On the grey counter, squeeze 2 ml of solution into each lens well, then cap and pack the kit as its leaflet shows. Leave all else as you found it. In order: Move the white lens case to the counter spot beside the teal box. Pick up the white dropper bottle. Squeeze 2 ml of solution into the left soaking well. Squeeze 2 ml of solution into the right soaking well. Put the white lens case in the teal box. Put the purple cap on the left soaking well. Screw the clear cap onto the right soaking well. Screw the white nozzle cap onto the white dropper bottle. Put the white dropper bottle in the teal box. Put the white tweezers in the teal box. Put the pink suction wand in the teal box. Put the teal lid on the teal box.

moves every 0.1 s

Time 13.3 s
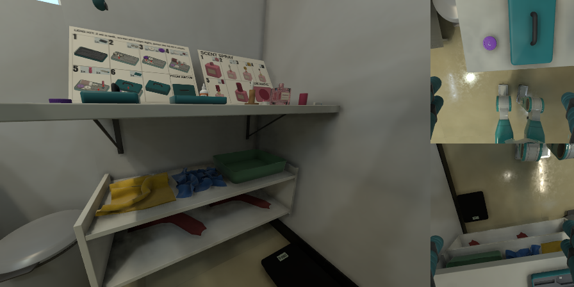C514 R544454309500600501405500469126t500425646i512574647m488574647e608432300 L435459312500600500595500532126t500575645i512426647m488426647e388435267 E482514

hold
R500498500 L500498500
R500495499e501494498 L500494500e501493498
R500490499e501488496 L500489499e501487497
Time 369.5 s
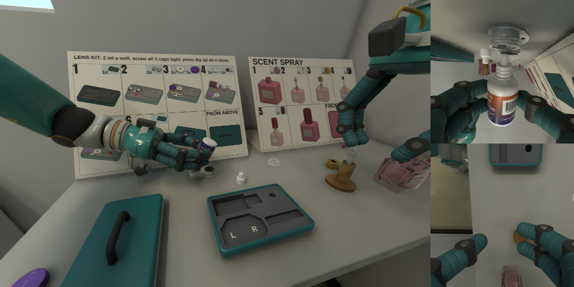C526 R559521295500600500472500596032t500475645i512524647m488524647e627444271 L494538318596527511489500599026t500522645i512479646m488479646e411463275 E486526

hold
hold
hold
hold
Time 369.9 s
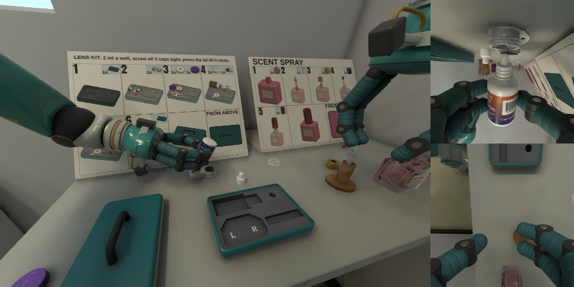C526 R559521295500600500472500596032t500475645i512524647m488524647e627444271 L494538318596527511489500599026t500522645i512479646m488479646e411463275 E486526

hold
hold
hold
hold
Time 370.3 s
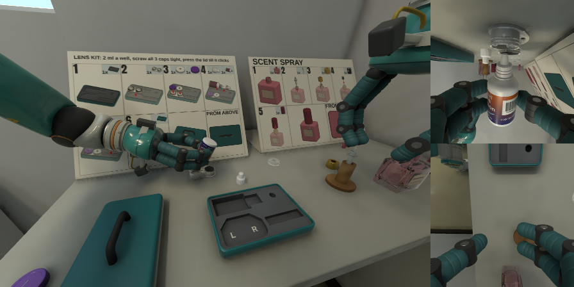C526 R559521295500600500472500596032t500475645i512524647m488524647e627444271 L494538318596527511489500599026t500522645i512479646m488479646e411463275 E486526

hold
hold
hold
hold
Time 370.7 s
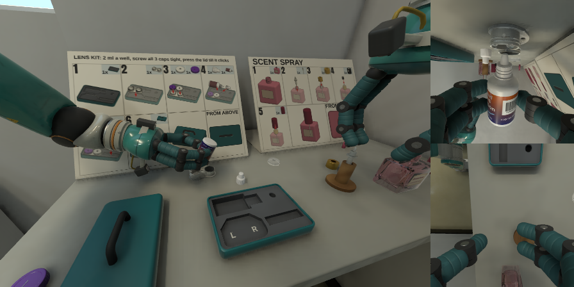C526 R559521295500600500472500596032t500475645i512524647m488524647e627444271 L494538318596527511489500599026t500522645i512479646m488479646e411463275 E486526

hold
hold
hold
hold
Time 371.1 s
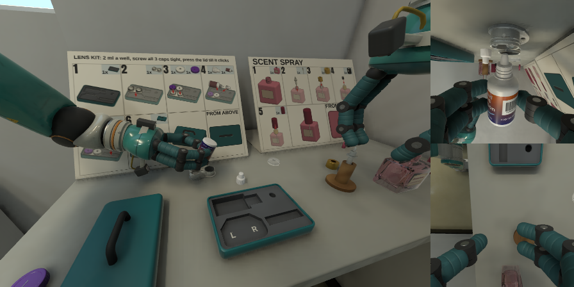C526 R559521295500600500472500596032t500475645i512524647m488524647e627444271 L494538318596527511489500599026t500522645i512479646m488479646e411463275 E486526

hold
hold
hold
hold
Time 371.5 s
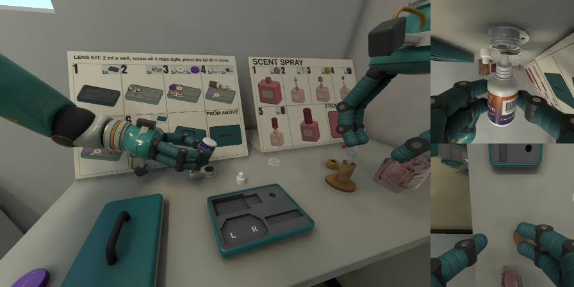C526 R559521295500600500472500596032t500475645i512524647m488524647e627444271 L494538318596527511489500599026t500522645i512479646m488479646e411463275 E486526

hold
hold
hold
hold
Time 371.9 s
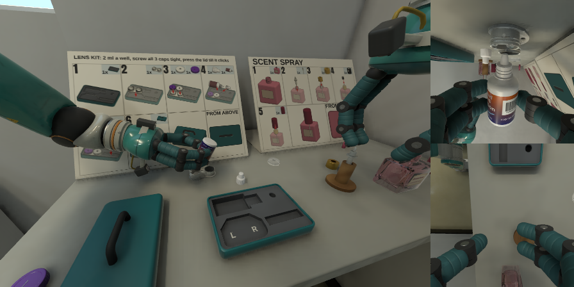C526 R559521295500600500472500596032t500475645i512524647m488524647e627444271 L494538318596527511489500599026t500522645i512479646m488479646e411463275 E486526

hold
hold
hold
hold
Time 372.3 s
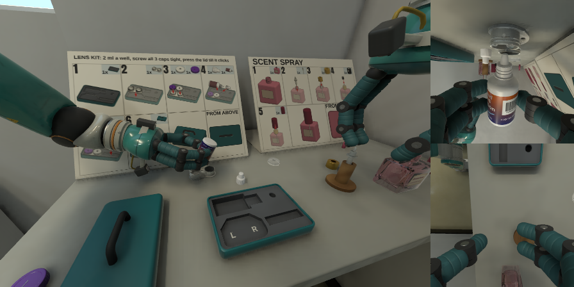C526 R559521295500600500472500596032t500475645i512524647m488524647e627444271 L494538318596527511489500599026t500522645i512479646m488479646e411463275 E486526

hold
hold
hold
hold
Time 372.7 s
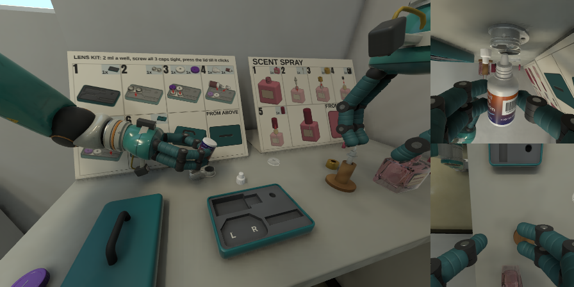C526 R559521295500600500472500596032t500475645i512524647m488524647e627444271 L494538318596527511489500599026t500522645i512479646m488479646e411463275 E486526

hold
hold
hold
hold
